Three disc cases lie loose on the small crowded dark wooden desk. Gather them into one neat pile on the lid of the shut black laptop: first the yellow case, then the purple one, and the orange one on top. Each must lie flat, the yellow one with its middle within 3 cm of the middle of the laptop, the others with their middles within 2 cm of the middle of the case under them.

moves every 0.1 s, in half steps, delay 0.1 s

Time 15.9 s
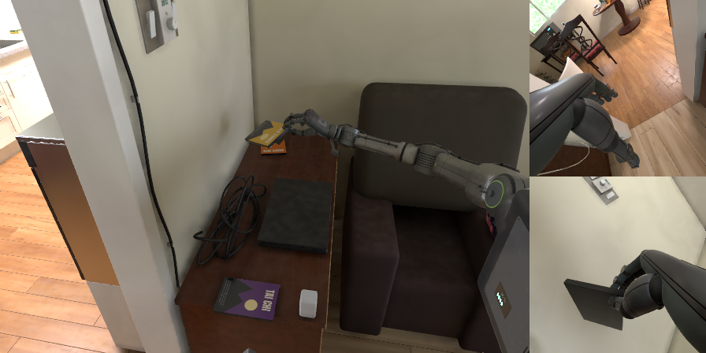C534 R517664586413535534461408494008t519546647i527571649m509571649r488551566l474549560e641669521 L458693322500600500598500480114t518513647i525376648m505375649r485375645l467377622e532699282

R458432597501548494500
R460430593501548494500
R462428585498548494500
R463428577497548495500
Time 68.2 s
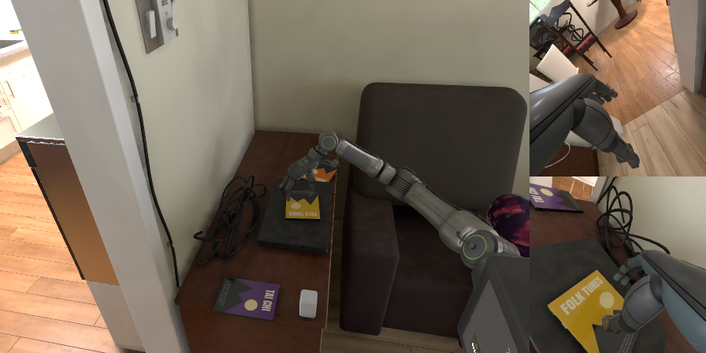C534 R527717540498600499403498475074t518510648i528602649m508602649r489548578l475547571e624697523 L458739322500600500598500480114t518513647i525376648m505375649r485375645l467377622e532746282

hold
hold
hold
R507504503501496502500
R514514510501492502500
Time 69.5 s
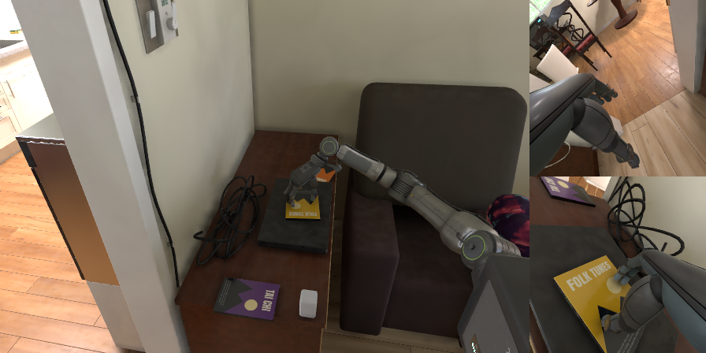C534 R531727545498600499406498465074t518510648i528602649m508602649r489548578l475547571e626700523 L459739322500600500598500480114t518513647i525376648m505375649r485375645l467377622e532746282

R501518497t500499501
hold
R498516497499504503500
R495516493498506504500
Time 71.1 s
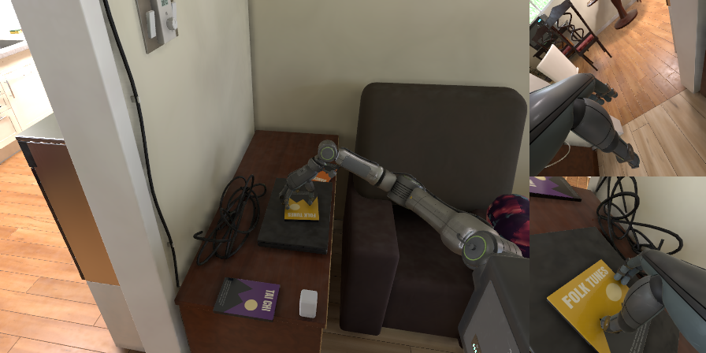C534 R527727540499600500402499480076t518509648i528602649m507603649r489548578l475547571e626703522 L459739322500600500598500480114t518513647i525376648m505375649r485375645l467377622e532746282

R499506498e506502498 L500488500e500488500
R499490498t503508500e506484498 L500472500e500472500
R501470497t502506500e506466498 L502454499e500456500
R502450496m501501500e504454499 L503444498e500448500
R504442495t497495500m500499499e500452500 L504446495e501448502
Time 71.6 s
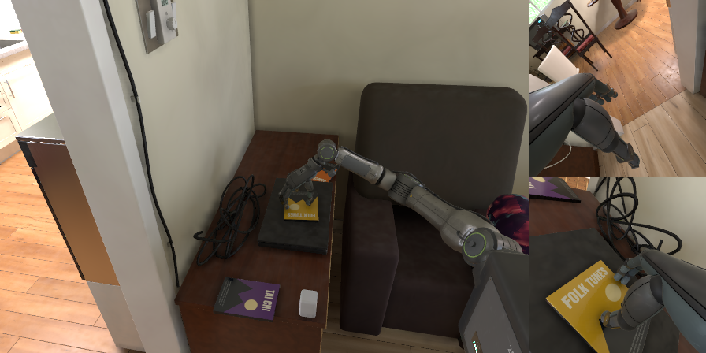C534 R526726540499600499402498480069t521516648i528602649m507604650r489548578l475547571e626700522 L458736322500600500598500480114t518513647i525376648m505375649r485375645l467377622e532742282

R502456496t497493500e496464498 L502460496e501460502
Rt497494500
Rm500499500
hold
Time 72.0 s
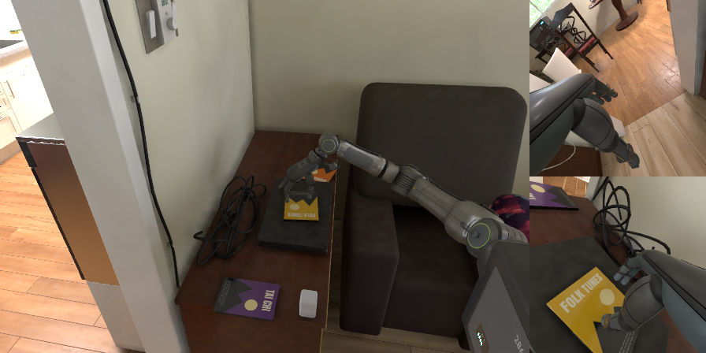C534 R526718540498600499402498481074t519511648i528602649m507603649r489548578l475547571e627693522 L459728322500600500598500480114t518513647i525376648m505375649r485375645l467377622e532734282

hold
hold
Rt500498500i500502500
Rt499488500i500513497m500507499r499500504
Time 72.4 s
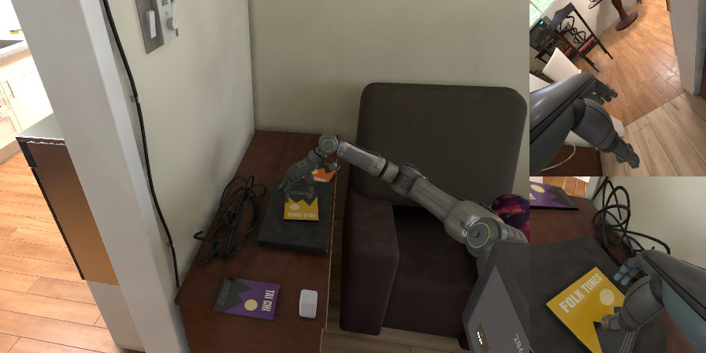C534 R526718540498600499402498481074t518510648i528602649m507602649r489548578l475547571e627693522 L459728322500600500598500480114t518513647i525376648m505375649r485375645l467377622e532734282

Rt498472496i499529491m499518496r498507527l501498511
Rt498459487i497539484m498537487r495542552l497516543
Rt500463482i497535482m498543480r495589545l491563551
Rt500474482i498522487m498531484r498593518l484599518
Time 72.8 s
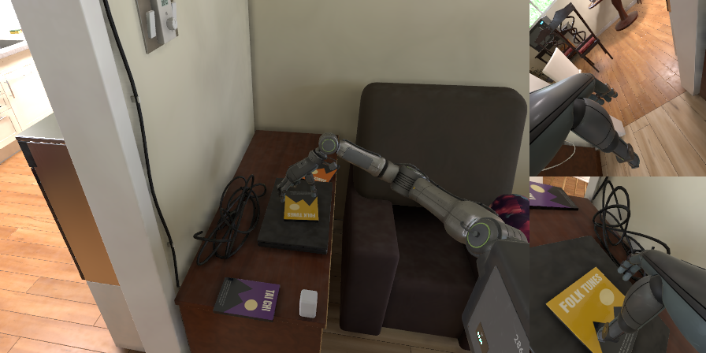C534 R526718540498600499402498481114t517484645i527629641m507621645r487555608l476545587e627693522 L458728322500600500598500480114t518513647i525376648m505375649r485375645l467377622e532734282

Rt501487487i499513491r502562494l491583489
Rm499507495r502523491
Ri500503497m500504497r501512493l502511489
Rt501499499l501506492
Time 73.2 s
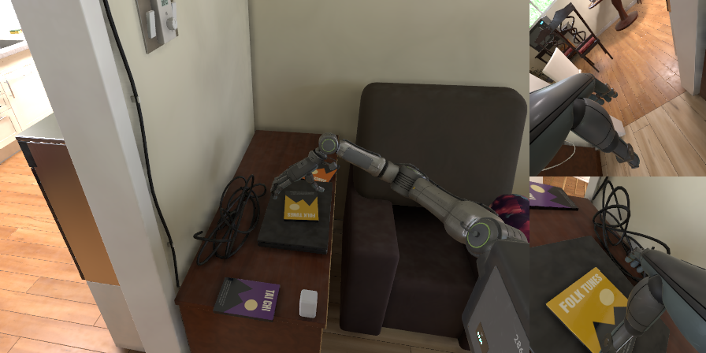C534 R526718540498600499402497481114t517457626i525654626m505652628r485647626l462644606e627693522 L458728322500600500598500480114t518513647i525376648m505375649r485375645l467377622e532734282

R500496493t501503502i500496504m500496504r500500502l503497503
R495492482500496500500t501506504i500492507m500492507l502497503
R485488461500488500500t500506507i500492507m500495505r500495505l501498503
R476488437500480500500t500504506i500495505m500495505r500495505l501498502
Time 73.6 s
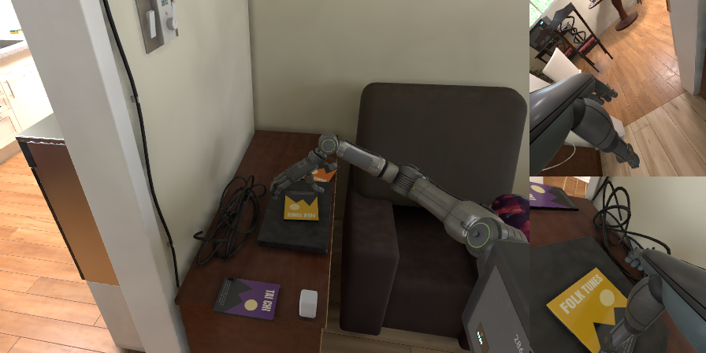C534 R526718539498600499402498480114t518459627i525651629m505651630r485651626l465644605e627693522 L459728322500600500598500480114t518513647i525376648m505375649r485375645l467377622e532734282

R467492413500472500500t500504505i500496504m500496504r500495504l501498503
R457494396500466500500t500504503i500500499m500499500r500496504
R452494385498462501500t500510505i500495502m500497500r500498502
R449494377498462501500t500500501i500499501m500499501l500499501
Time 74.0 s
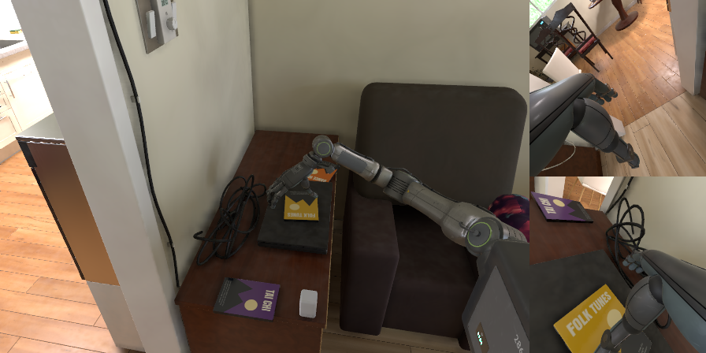C534 R520717526498600499406498465114t518465634i525645634m505646635r485646631l466642607e619697520 L458728322500600500598500480114t518513647i525376648m505375649r485375645l467377622e532734282

R448494376498462501500t500501501i500500501m500499501
R449496377497462499500t500508504i500496502m500497502
R449496377497460499500t500497498i500501500m500500501
R449496377497460499500t500499500i500499501m500499501
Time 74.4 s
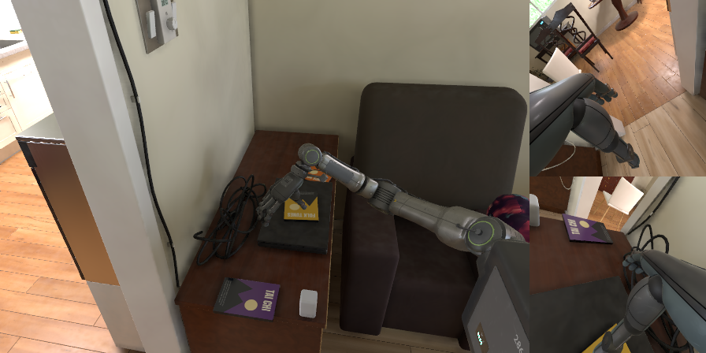C534 R510717505498600498417497444114t518470637i525643635m505644635r485645632l466640609e603704512 L458728322500600500598500480114t518513647i525376648m505375649r485375645l467377622e532734282

R449496377498460501500t500494497i500502499m500501500
R449498377500460500500
R451498376500460500500 L502498499
R449500377499462498500i500501500
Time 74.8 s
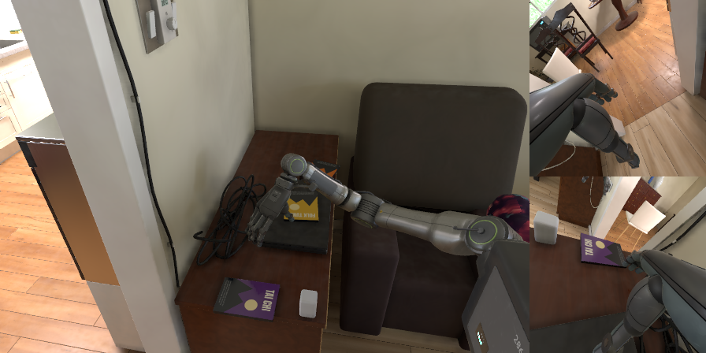C534 R501717484499600496433497426114t518468636i525643635m505644636r485645632l466640609e585709500 L458728322500600500598500480114t518513647i525376648m505375649r485375645l467377622e532734282

R449502377497462499500
R449506377497462499500
R451512376498460501500
R452518378500462500500
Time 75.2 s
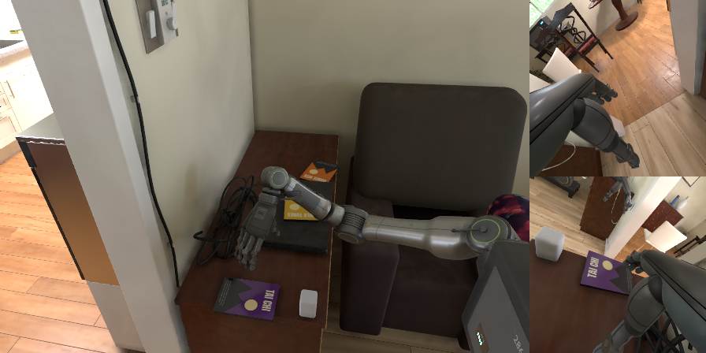C534 R491718462501600495453496412114t518467636i525644635m505644636r485645632l466640609e568710484 L458728322500600500598500480114t518513647i525376648m505375649r485375645l467377622e532734282

R454526384500464500500
R459538399500468500500
R469546424498476501500
R484550455498486501500
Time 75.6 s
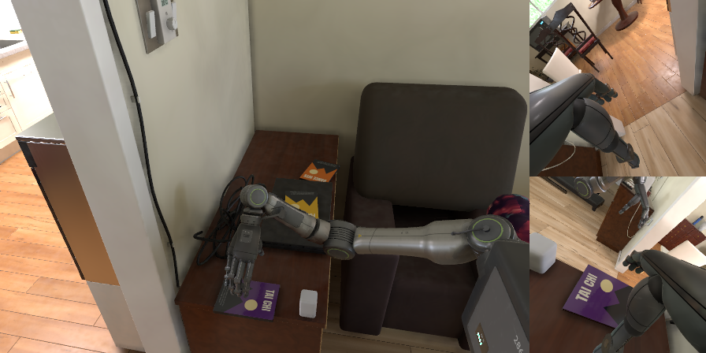C534 R482723442503600496474496404114t518467636i525644635m505644636r485645632l466640609e556710466 L458728321500600500598500480114t518513647i525376648m505375649r485375645l467377622e532734282

R495542482
R501524497
hold
hold
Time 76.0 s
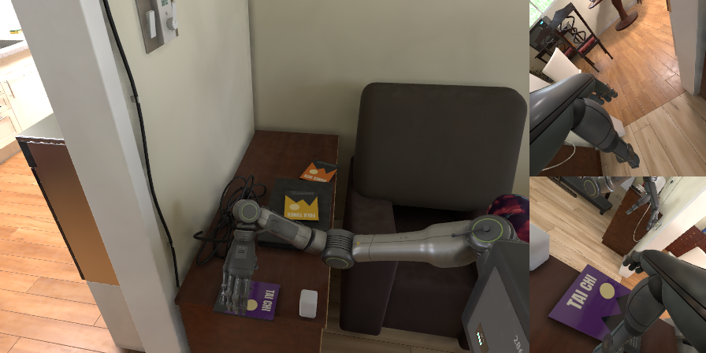C534 R480730437503600495480496402114t518467636i525644635m505644636r485645632l466640609e554713461 L458728322500600500598500480114t518513647i525376648m505375649r485375645l467377622e532734282

hold
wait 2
R504498502
hold
hold
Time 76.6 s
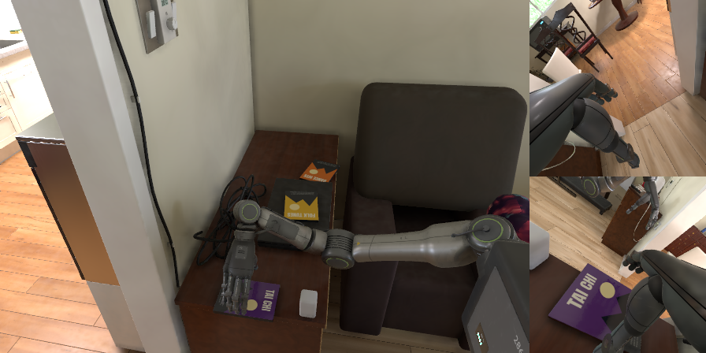C534 R480730437502600495480496402114t518467636i525644635m505644636r485645632l466640609e554713461 L458728321500600500598500480114t518513647i525376648m505375649r485375645l467377622e532734282

hold
R503512501
R503528501
R503548501
R502554499
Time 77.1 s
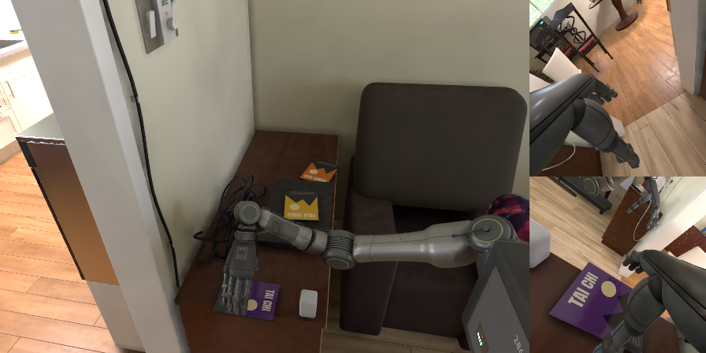C534 R480733437502600495479496402114t518467636i525644635m505644636r485645632l466640609e555714461 L458728321500600500598500480114t518513647i525376648m505375649r485375645l467377622e532734282

R503552498
R502540499
R503522501
hold
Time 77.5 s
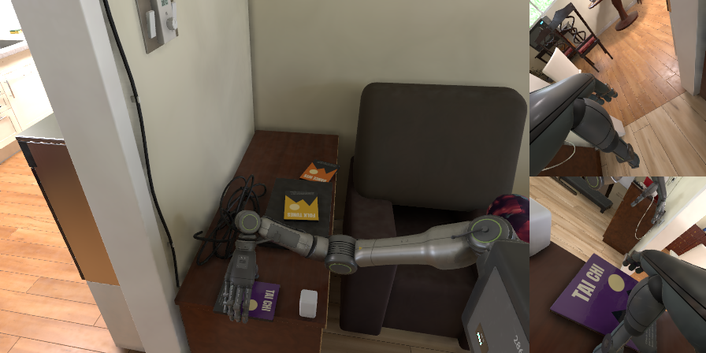C534 R480742437503600495480496402114t518467636i525644635m505644636r485645632l466640609e557718460 L458728322500600500598500480114t518513647i525376648m505375649r485375645l467377622e532734282

hold
Rt500502501i500498502m500498502r500497502l500497502
Rt500506503i500494504m500495504r500494504l500494505
Rt500510505i500491506m500492506r500491507l500492507
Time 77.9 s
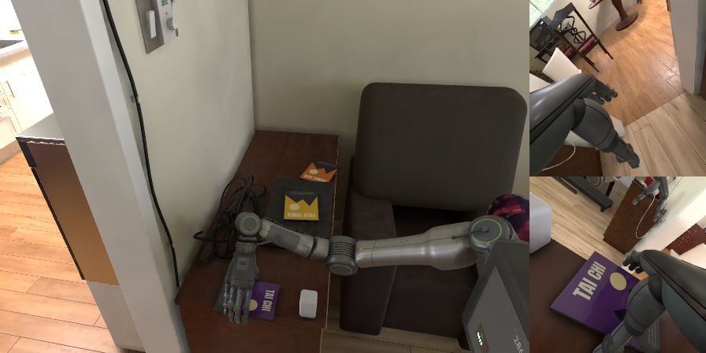C534 R480743437503600496480496402114t518467636i525644636m505644636r485644632l466639610e557719459 L458728321500600500598500480114t518513647i525376648m505375649r485375645l467377622e532734282

Rt500512507i500489507m500490507r500490507l500495504
Ri500489507m500489507r500489507l500495503
Ri500495504m500495504r500494503l500495503
Rt500510505i500503499m500495503r500495503
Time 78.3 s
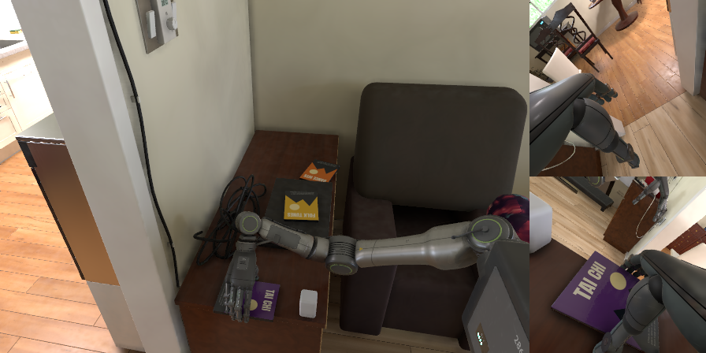C534 R480742437503600496479497402114t518471639i525632643m505633645r485633640l467629618e557719459 L458728322500600500598500480114t518513647i525376648m505375649r485375645l467377622e532734282

Rt500512506i500505497
Rt500507502i500496502
Rt500521506i500485506m500494501
Rt500535508i500478508m500490502
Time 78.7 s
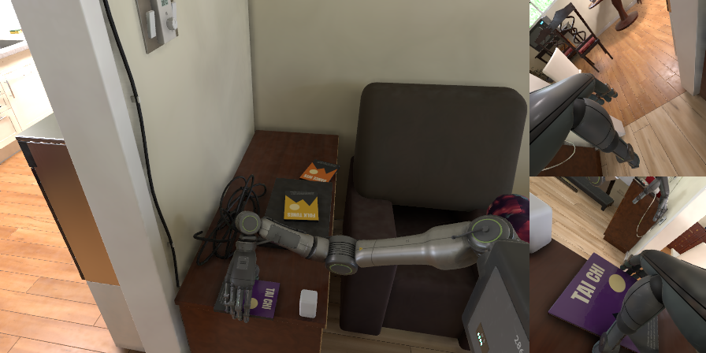C534 R480742438503600497479498402114t518472640i525634643m505628647r486628643l467626620e557718459 L458728322500600500598500480114t518513647i525376648m505375649r485375645l467377622e532734282

Rt500540507i500478506m500488502r500493501l500497502
Rt500537506l500495504
R502504496t500533506m500488502r500496501
R502500496t500529505i499481505r500498501l500496502
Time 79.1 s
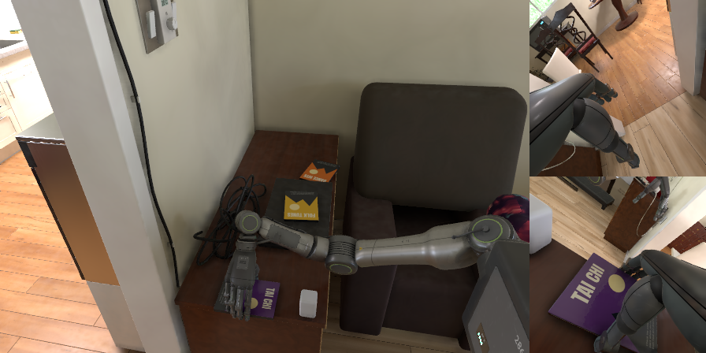C534 R480742438503600498479499402114t518479643i525628647m505627648r485627643l466623622e556718459 L459728322500600500598500480114t518513647i525376648m505375649r485375645l467377622e532734282

Rt499525505i499483505m500489502
R502500496t499521504i499484504m500490501
Rt499517504i500485505m500491501r500496501
Rt498514503i500487504m500493501
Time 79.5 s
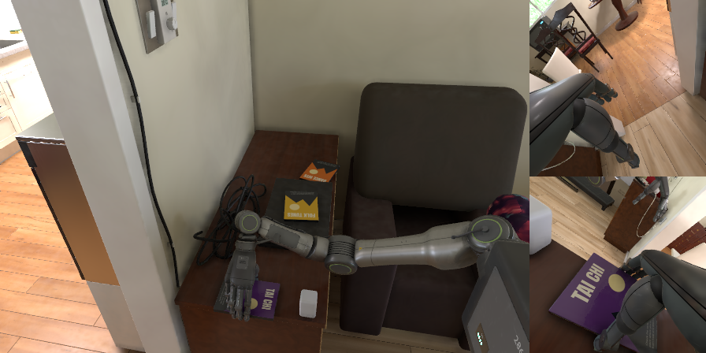C534 R480741437503600497480498402114t519480643i525629646m505628648r485628643l467615626e556718459 L458728321500600500598500480114t518513647i525376648m505375649r485375645l467377622e532734282

Rt498512502i500488504m500491501r500497501
R501500497t498509502i500489504m500494501
R499488491t498507501i500490503r500498501
R497472482
R493444473t497507501m501494501r500497501
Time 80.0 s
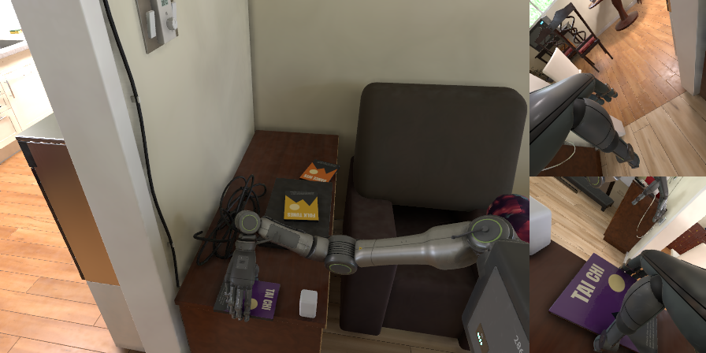C534 R480741437503600496480497402114t519479643i525630646m504628648r485628643l467615626e556718459 L458728322500600500598500480114t518513647i525376648m505375649r485375645l467377622e532734282

R492420467498502501500
R498396472498508501500t498510502i499490503
R510386490500518500500t499512503i499489503m500495500r500497501
R529396531500528500500t499513504m500494501
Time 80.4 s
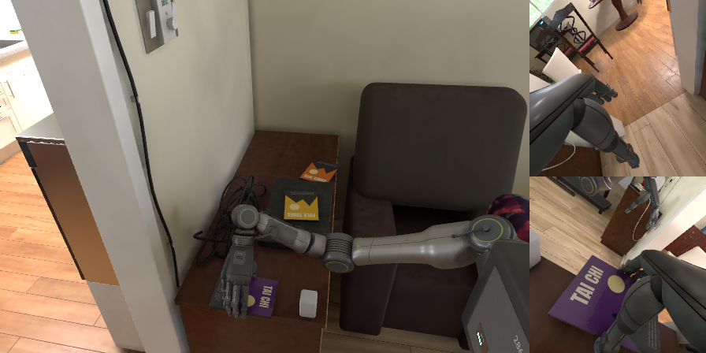C534 R478729432502600495478496403114t518478642i525629647m505626649r485627644l467615626e553713458 L458728321500600500598500480114t518513647i525376648m505375649r485375645l467377622e532734282

R546418566500536500500t499514504i499488504
R559450596499542498500
R563472609499542498500t499512503i500489504
R565488615499542498500t498508501i500490503m501495500r501496501
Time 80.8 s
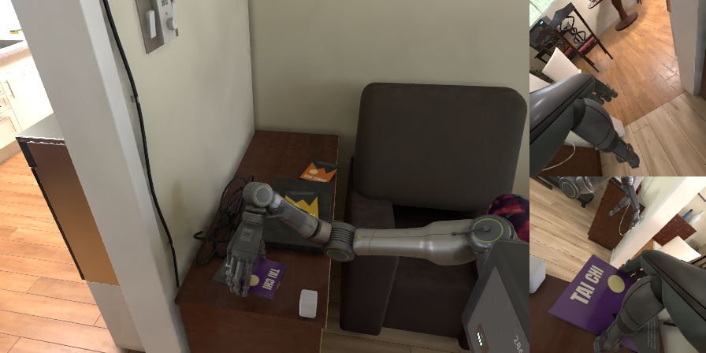C534 R485714441501600495459496409114t518479643i525629646m505627649r485627644l467615626e557711469 L458728322500600500598500480114t518513647i525376648m505375649r485375645l467377622e532734282

R565496615500540500500t498505500i500491503m501496500r501497501
R564498617500540500500t498504500i500492503
R561498616500540500500t498506501i499492503m500496500
R559498617500542500500t498512504i499489504m500495501r500497501
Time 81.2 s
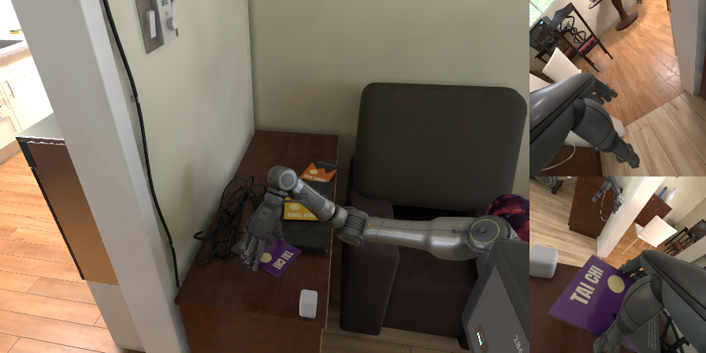C534 R496713461500600495437496422114t518477641i525628647m505626649r486626644l467615626e574713488 L458728322500600500598500480114t518513647i525376648m505375649r485375645l467377622e532734282

R558498618500542500500t499520505i499485504m500493501r500496501
R555498618500542500500t499521506i499484505m500492501r500495501
R553498619500542500500t499518504
R551498620500542500500t497514503i500485505
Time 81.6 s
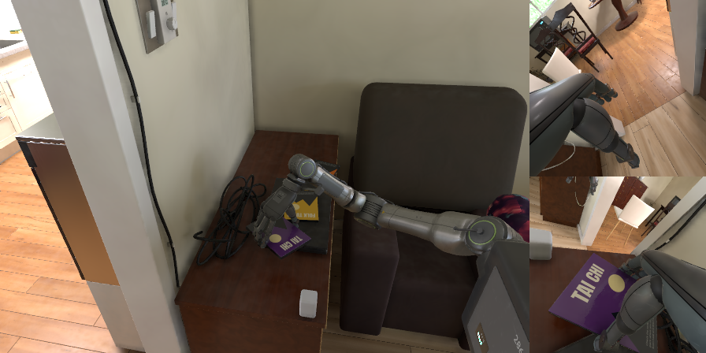C534 R506713482498600494419495441114t519480643i525630646m505628648r485628644l467615626e593709505 L458728322500600500598500480114t518513647i525376648m505375649r485375645l467377622e532734282

R550498621502542499500t497511502i500487504m500493501r501495501
R549496620502544499500t496507501i500488504m500494501
R547498621502544499500t496505501i500489504m500495501r501496501
R547500621500544500500t496505501m501495501
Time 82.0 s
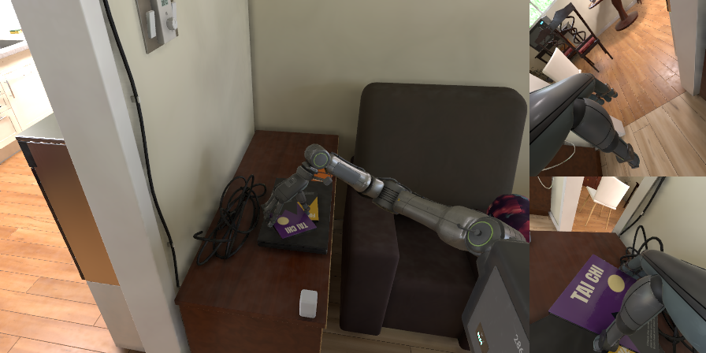C534 R515713503497600495407496464114t519479643i525629646m505627649r486627644l467615626e612702516 L458728322500600500598500480114t518513647i525376648m505375649r485375645l467377622e532734282

R547504621500542500500t498506501i499491503
R546510619500542500500
R544520616502542499500r500498501
R538536598503536501500t499510503i499490503m500496500r500497501
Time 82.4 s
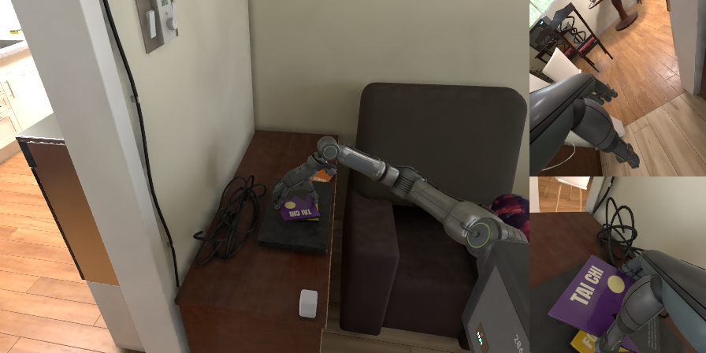C534 R524714528496600495400496493114t517477641i525628647m505626649r486626644l467615626e631692523 L458728322500600500598500480114t518513647i525376648m505375649r485375645l467377622e532734282

R531548576503528501500t499514504i499488504m500495500
R519550545503516501500t499515504r500496501
R509542520
R503526505t498511503i500488504m500493501
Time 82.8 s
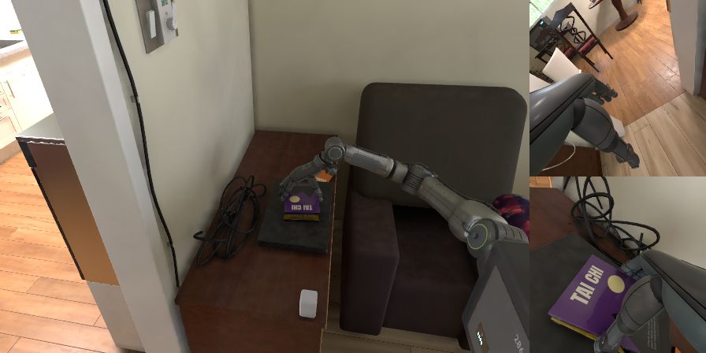C534 R529722540495600496400496508114t518478643i525629647m505627648r485627644l467615626e636692524 L458728322500600500598500480114t518513647i525376648m505375649r485375645l467377622e532734282

R502510499t498509502i500488504m500493501
Rt498508502i500489504
Rt498507501m500494501
Ri500490503
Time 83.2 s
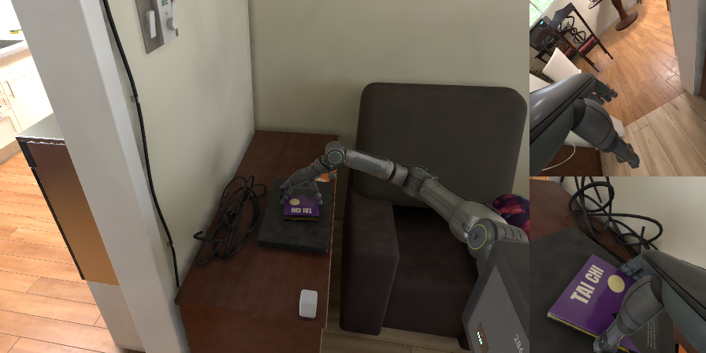C534 R529726541495600497400496509114t519478643i525629647m505627648r485627644l467615626e637694523 L458728322500600500598500480114t518513647i525376648m505375649r485375645l467377622e532734282

Rt498507501m500495501r501496501
R503496498500502500500t498509503i500488504m500494501
R503498498t498516504i500485504m500492501r501495501
R502502499t498520505i499483505m500491501
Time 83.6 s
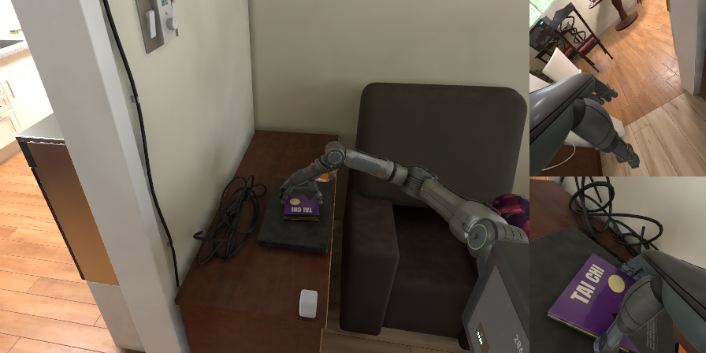C534 R529726541495600497400496509114t518478642i525628647m505626649r486627644l467615626e637694523 L458728322500600500598500480114t518513647i525376648m505375649r485375645l467377622e532734282

R501506497t497518504i499485504m500492501
R501510497t497513502i499486504
R501510497t496510502i500486504m500493501
R502510499t496508501i500487504m500494501
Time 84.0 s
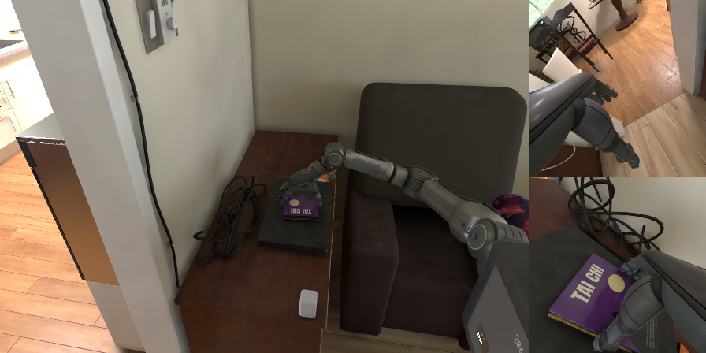C534 R529727541496600497401496510114t519480643i525629646m505628648r486628644l467616626e637695523 L458728322500600500598500480114t518513647i525376648m505375649r485375645l467377622e532734282

R502510499m500492501
R502510499t497509502i500485505
R502496499t497512503i500484505m500491501
Rt497515503i500482505m500491501
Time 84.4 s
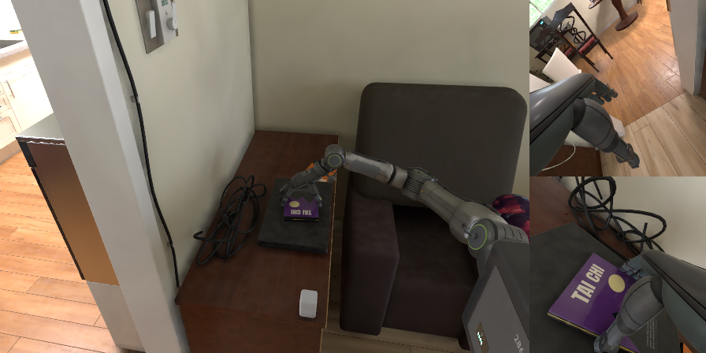C534 R529729541496600497401496510114t518479642i525629647m505627648r486627644l467616626e637697523 L458728322500600500598500480114t518513647i525376648m505375649r485375645l467377622e532734282

hold
R502498496t497515503
hold
hold
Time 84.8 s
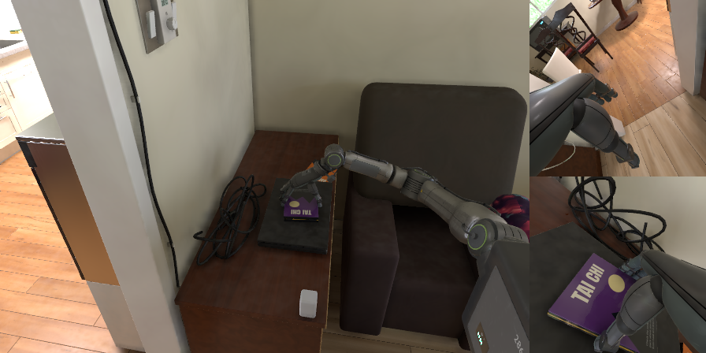C534 R529729541496600496401496510114t518479643i525629647m505627648r486627644l467616626e637697523 L458728322500600500598500480114t518513647i525376648m505375649r485375645l467377622e532734282

Rt497514503i500484505
Rt498506502i500492503m500496501r500497501l500502499
R502496499t500499500i500499500m500499500r500499500l500501500
R502494499i500499500m500501500r500501500
R502490499t500500499i500500499m500501499r500501499
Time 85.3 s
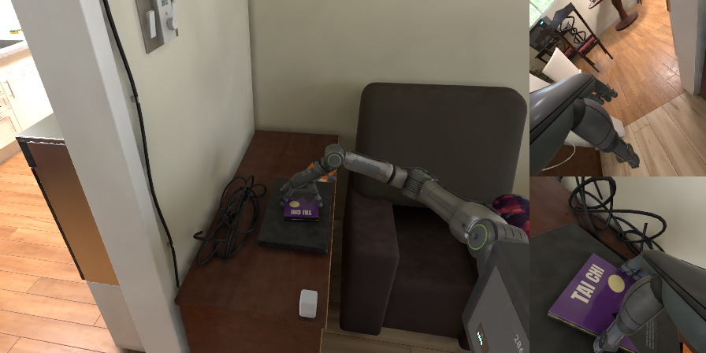C534 R529729541496600496401496510114t519477642i525630646m505628648r486627644l467616626e637696523 L458728322500600500598500480114t518513647i525376648m505375649r485375645l467377622e532734282

R502480499t500501499i500502499m500502499r500502499l500501499
R503464501500502500500t500500499i500504498m500502499r500502499l500502499
R509442516500504500500t501496497i500509494m500506496r500506496l500504498
R516424537500508500500t503492495i500513492m500510493r500508494l499509495
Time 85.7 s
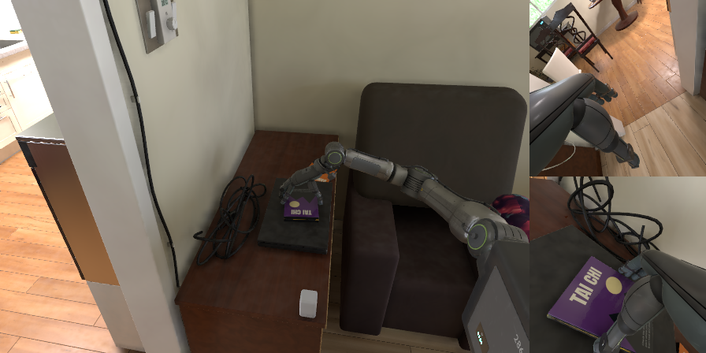C534 R529725541496600496401496510114t519476641i525628647m505630647r486630643l467618625e637695523 L458728322500600500598500480114t518513647i525376648m505375649r485375645l467377622e532734282

R527426571501514502500t500491494i500507493m500511491r500512491l500509494
R538438598501518502500t497492495i500509492m500510492r500508494l500512492
R544460616500522500500t497496498r500508494l500514489
R547474623500524500500t499500500l499512491
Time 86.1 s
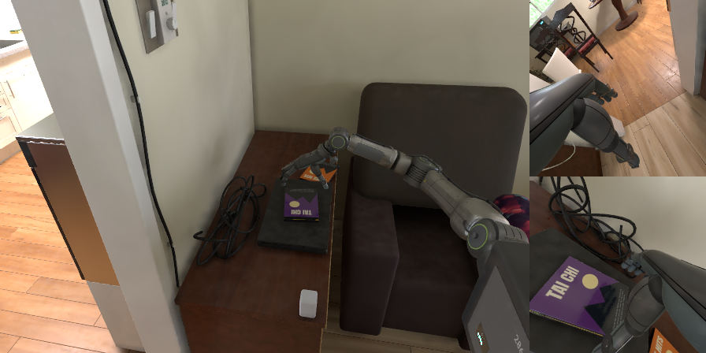C534 R534713554495600497402496519114t518466635i525641637m505642637r486641634l467630617e639685525 L458728322500600500598500480114t518513647i525376648m505375649r485375645l467377622e532734282

R546486626502524499500l499509492
R549494627502524499500l499504496
R549502627502524499500
R548512625503524501500
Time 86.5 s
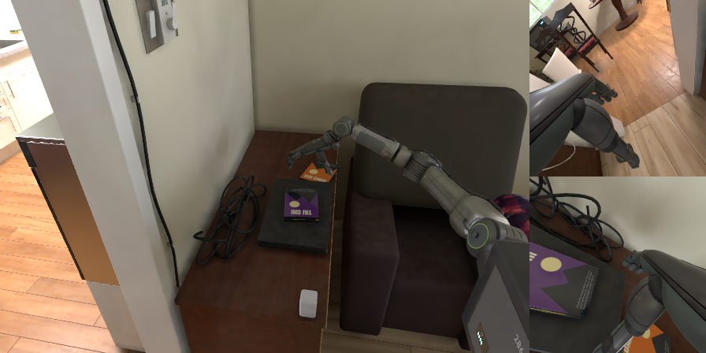C534 R542711577495600497406496533114t518467635i525644635m505644636r486645631l466641608e638680526 L458728322500600500598500480114t518513647i525376648m505375649r485375645l467377622e532734282

R544524616503522501500
R538534605503520501500
R533552587503516498500
R526572565503514498500
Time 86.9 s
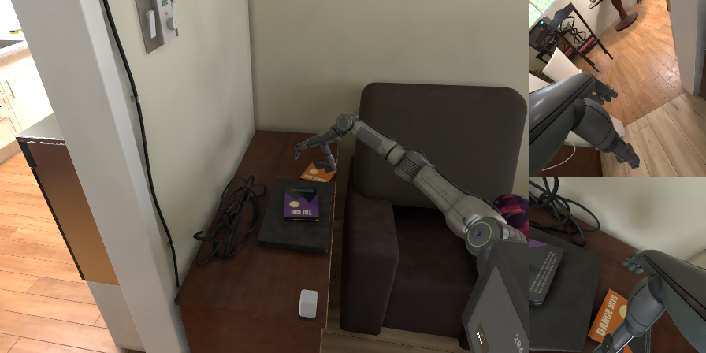C534 R550716598494600497411495545114t518467635i525644635m505644636r485645631l466641608e630679525 L458728322500600500598500480114t518513647i525376648m505375649r485375645l467377622e532734282

R516578540
R508568519
R502546503
hold
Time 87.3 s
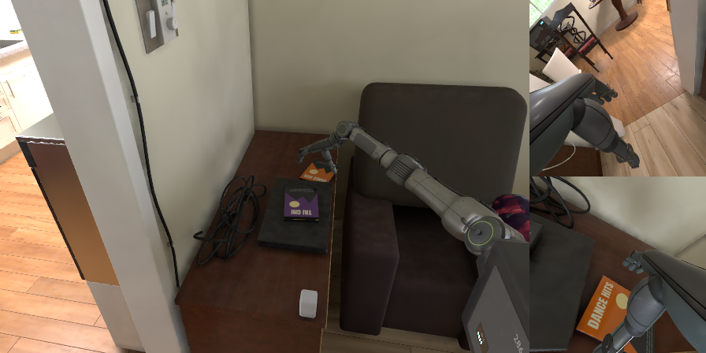C534 R553728605494600498413496549114t518467635i525644635m505644636r486645631l466641608e622681524 L458728322500600500598500480114t518513647i525376648m505375649r485375645l467377622e532734282

hold
hold
R502498496
hold
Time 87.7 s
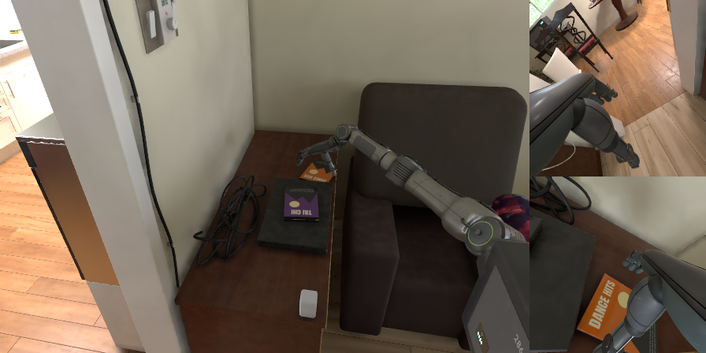C534 R552730605495600499413496549114t518467635i525644635m505644636r486645631l466641608e622683523 L458728322500600500598500480114t518513647i525376648m505375649r485375645l467377622e532734282

R502500496
R502512496
R502528496
R502546496
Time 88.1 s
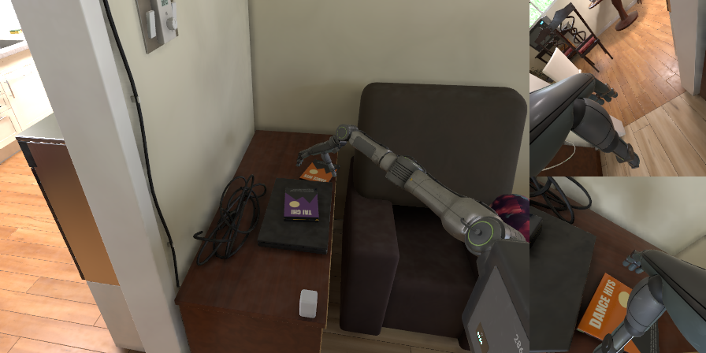C534 R552732605495600499413496549114t518467635i525644635m505644636r486645631l466641608e622683523 L458728322500600500598500480114t518513647i525376648m505375649r485375645l467377622e532734282

R502552496
R502548496
R501536494
R501518494
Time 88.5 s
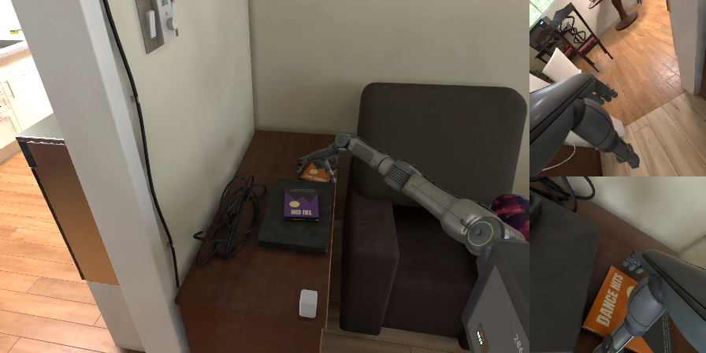C534 R552741605495600499413496549114t518467635i525644635m505644636r486645631l466641608e620687522 L458728322500600500598500480114t518513647i525376648m505375649r485375645l467377622e532734282

R502506496
hold
R502498496
hold
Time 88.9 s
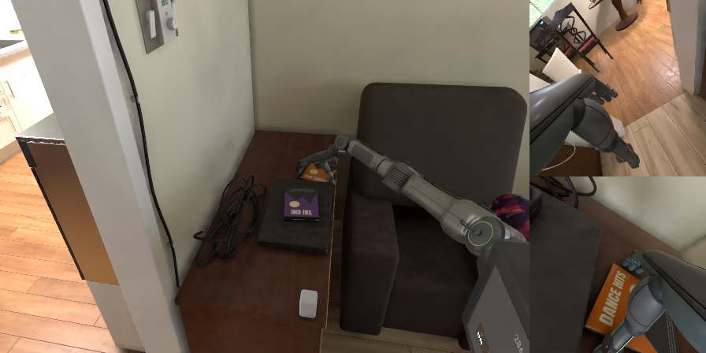C534 R552743605495600499413496549114t518467635i525644635m505644636r486645631l466641608e619688522 L458728322500600500598500480114t518513647i525376648m505375649r485375645l467377622e532734282

Rt500503501i500498502m500498502r500498502l500501499
Rt500506503i500495504m500495504r500494505l501498502
Rt500509506i500491507m500491507r500491507l501495505
Rt500511507i500490508m500490508r500489507l501492508
Ri500489507m500489507r500489507l500491508
